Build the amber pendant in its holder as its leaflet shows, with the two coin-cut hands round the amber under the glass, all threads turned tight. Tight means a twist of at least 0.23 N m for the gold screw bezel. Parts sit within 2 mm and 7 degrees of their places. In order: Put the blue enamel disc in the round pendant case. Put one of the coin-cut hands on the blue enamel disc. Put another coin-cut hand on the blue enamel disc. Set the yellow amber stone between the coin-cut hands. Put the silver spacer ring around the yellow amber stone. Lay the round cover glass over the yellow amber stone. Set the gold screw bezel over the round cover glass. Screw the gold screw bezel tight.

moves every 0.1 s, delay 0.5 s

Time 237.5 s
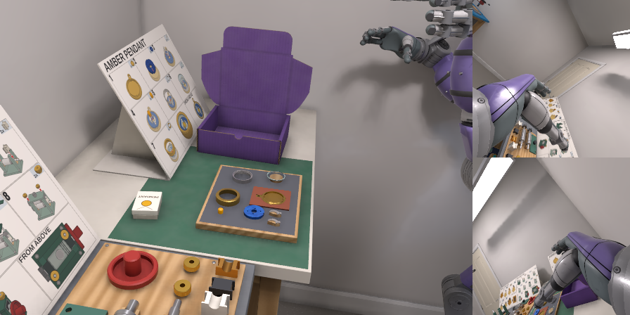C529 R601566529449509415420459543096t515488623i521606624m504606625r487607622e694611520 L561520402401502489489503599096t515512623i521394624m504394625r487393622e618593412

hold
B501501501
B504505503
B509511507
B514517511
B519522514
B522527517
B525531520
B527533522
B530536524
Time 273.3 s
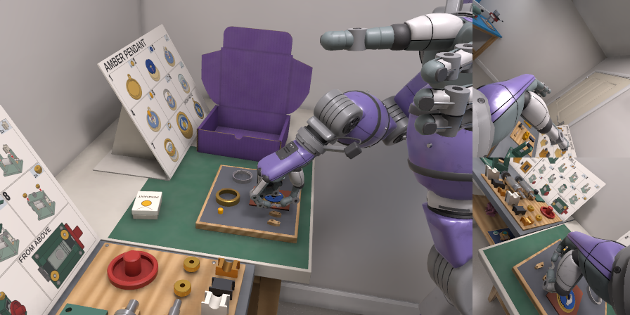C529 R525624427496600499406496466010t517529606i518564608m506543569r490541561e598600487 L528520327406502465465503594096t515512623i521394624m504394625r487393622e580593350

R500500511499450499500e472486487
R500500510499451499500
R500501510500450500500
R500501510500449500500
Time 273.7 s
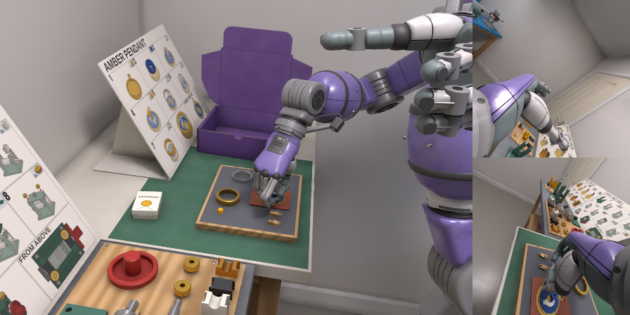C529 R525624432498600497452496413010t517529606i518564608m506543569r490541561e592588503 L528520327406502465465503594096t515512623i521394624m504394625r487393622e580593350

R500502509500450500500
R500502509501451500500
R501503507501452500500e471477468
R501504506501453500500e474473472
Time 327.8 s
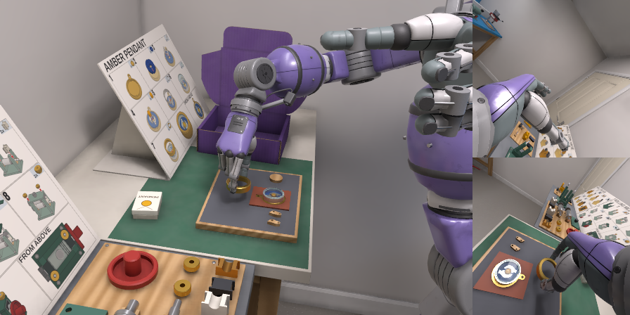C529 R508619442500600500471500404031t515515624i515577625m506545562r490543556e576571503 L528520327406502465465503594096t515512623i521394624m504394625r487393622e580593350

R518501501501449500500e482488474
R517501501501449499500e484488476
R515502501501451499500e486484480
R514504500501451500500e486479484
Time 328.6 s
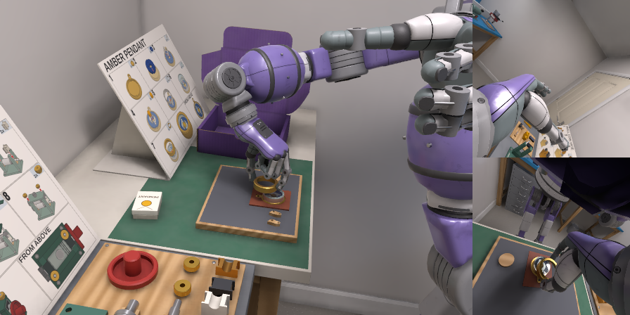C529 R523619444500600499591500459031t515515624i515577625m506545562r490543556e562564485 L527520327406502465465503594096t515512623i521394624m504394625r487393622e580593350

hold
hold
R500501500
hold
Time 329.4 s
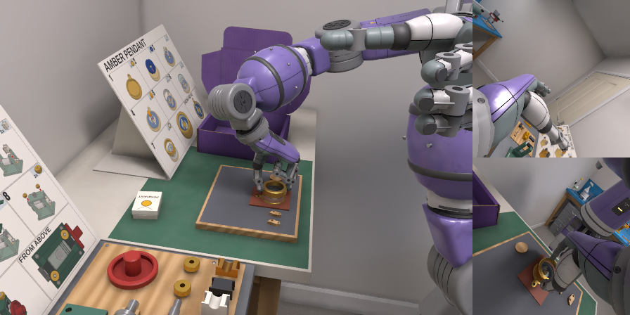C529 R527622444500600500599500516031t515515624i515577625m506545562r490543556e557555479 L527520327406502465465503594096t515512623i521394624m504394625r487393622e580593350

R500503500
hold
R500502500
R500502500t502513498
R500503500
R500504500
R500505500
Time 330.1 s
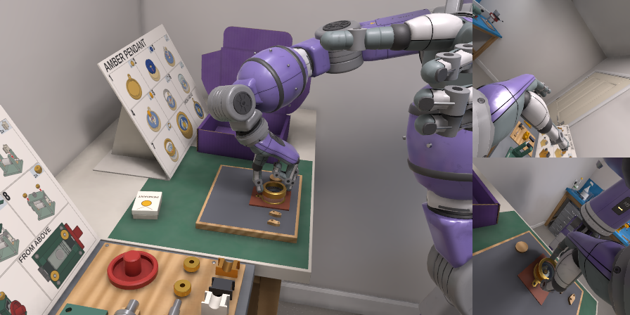C529 R527623444500600500599500516031t515515624i515577625m506545562r490543556e557556478 L528520327406502465465503594096t515512623i521394624m504394625r487393622e580593350

R500504500t500512499
R500503500
R500502500
R500502500
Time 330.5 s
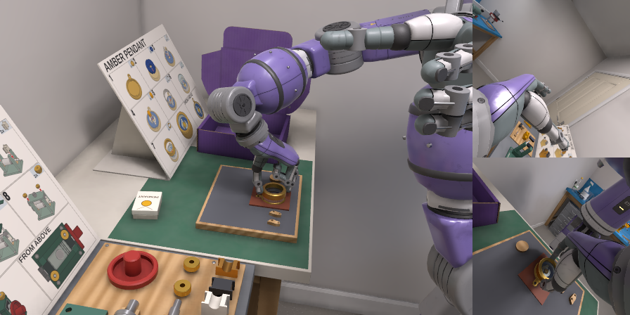C529 R526624444500600500599500516030t516516624i515577625m506545562r490543556e557556478 L528520327406502465465503594096t515512623i521394624m504394625r487393622e580593350

R500502500
hold
R500500500
hold
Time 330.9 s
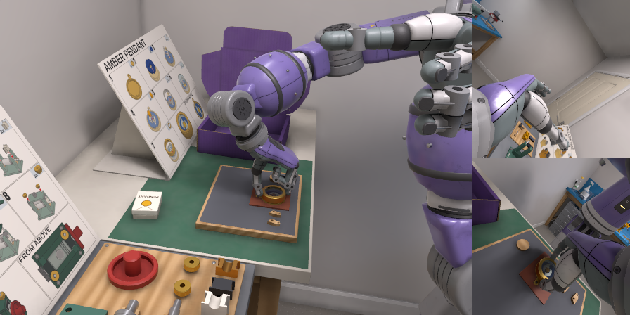C529 R526625444500600500599500516030t516515625i515577625m506545562r490543556e557557478 L528520327406502465465503594096t515512623i521394624m504394625r487393622e580593350

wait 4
R500500500500511500500
R500500500500524500500
R500501501500540500500
R500501500500551500500
R500501500500557500500e520506543
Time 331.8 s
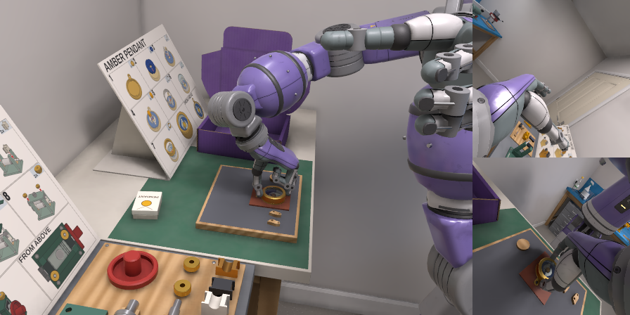C529 R527625444500600500599500516030t516515625i515577625m506545562r490543556e557557478 L528520327406502465465503594096t515512623i521394624m504394625r487393622e580593350

R500501500499557500500
R500501500499558500500
R500501500499558500500e534502546
R499501501499557501500
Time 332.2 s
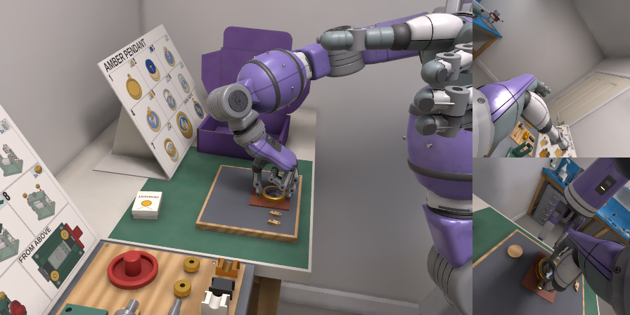C529 R527626444500600501597501475030t515515625i516577625m506545562r490543556e559559482 L527520326406502465465503594096t515512623i521394624m504394625r487393622e580593350

R499501501499558501500
R500501501500553500500
R500501500499547500500
R500501500499544501500e520507513
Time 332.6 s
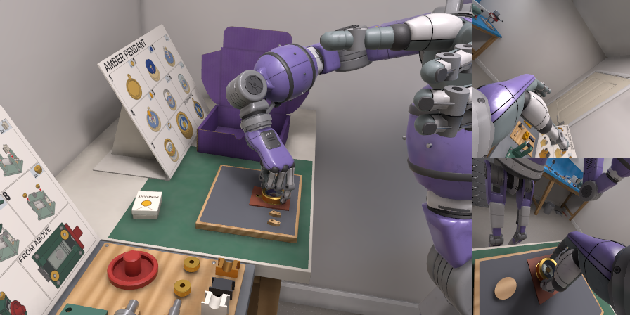C529 R526626444500600501548501412030t515515625i516577625m506545562r490543556e569562501 L528520327406502465465503594096t515512623i521394624m504394625r487393622e580593350

R501501500500543501500
R500501500500542500500
R500501500500547500500
R500501500500552501500
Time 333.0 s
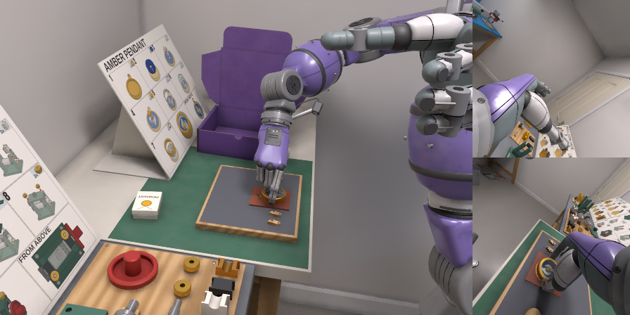C529 R526626444501600501472501404030t515516625i516577625m506545562r490543556e581560516 L528520327406502465465503594096t515512623i521394624m504394625r487393622e580593350

R499501500500555501500
R499501501500558501500
R500500501501548501500
R500500500501534501500
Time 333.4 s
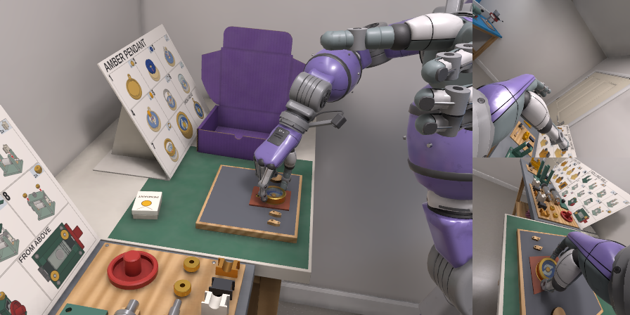C529 R526626444501600500421501438030t515516625i516577625m506545562r490543556e587564519 L528520327406502465465503594096t515512623i521394624m504394625r487393622e580593350

R500501500501523500500
R500501500501520500500
R500501500501519500500
R500501500501519500500e492506483
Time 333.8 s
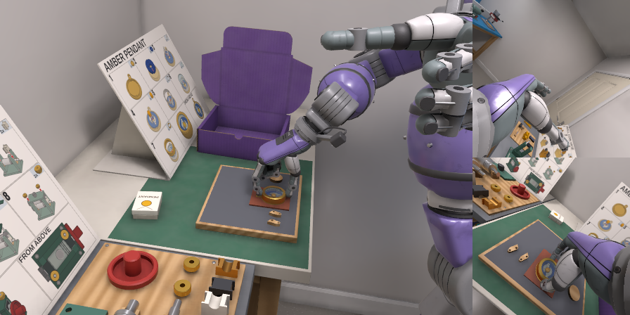C529 R526626444500600499401500512031t515515625i516576625m506545562r490543556e587576511 L528520327406502465465503594096t515512623i521394624m504394625r487393622e580593350

R500501500500521500500
R500500500500523500500
R500501500500525499500e488502480
R500501498500525499500e470475490
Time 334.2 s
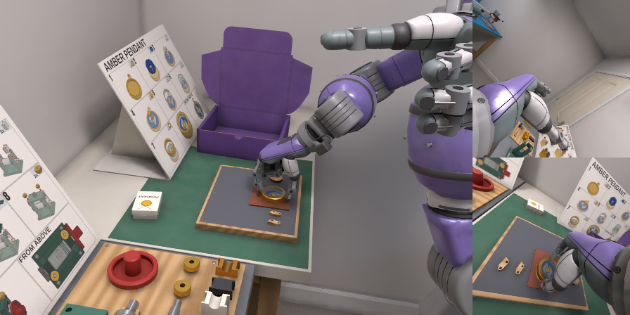C529 R526626444499600500410500544031t515515625i516576625m506545562r490543556e584583501 L528520327406502465465503594096t515512623i521394624m504394625r487393622e580593350

R500501499500528500500e457452495
R500501501500537500500t504512498e454444488
R500500501500546499500e461452478
R500500501501544499500e473466476
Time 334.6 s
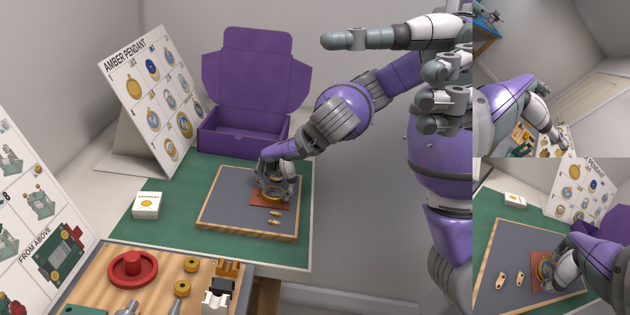C529 R526626444500600499428500570031t515515625i516576625m506545562r490543556e582586493 L528520327406502465465503594096t515512623i521394624m504394625r487393622e580593350

R500500501500534499500e486481482
R500500501500519500500
R500500501500508500500
hold
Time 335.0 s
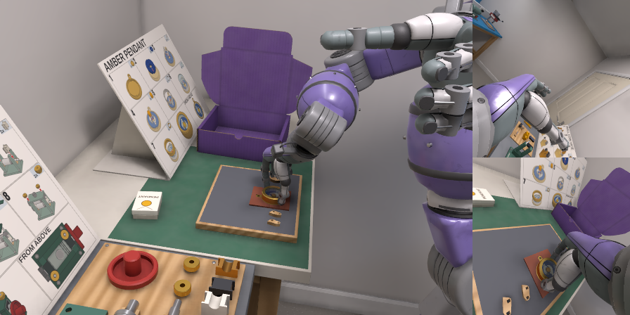C529 R526626444499600500468500595030t515516625i515577625m506545562r490543556e567571489 L528520327406502465465503594096t515512623i521394624m504394625r487393622e580593350

hold
R500500500499499499500t501507499i500494499e498495501
R500500500499498499500t500501500i500499500e497492501
R500500500500496500500t500499500i500501500e497492501
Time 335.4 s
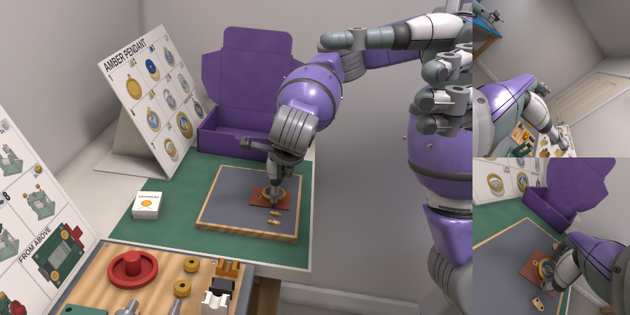C529 R526626444499600501509499600031t516515624i515576625m506545562r490543556e560562481 L528520327406502465465503594096t515512623i521394624m504394625r487393622e580593350

R500500500500494500500t500499500i500502500e498493502
R500500500500486500500t500498500i500502500
R500500500500476500500t500497500i500502500
R499500500500461500500t500496500i500505500m500499504r500499503e502486519
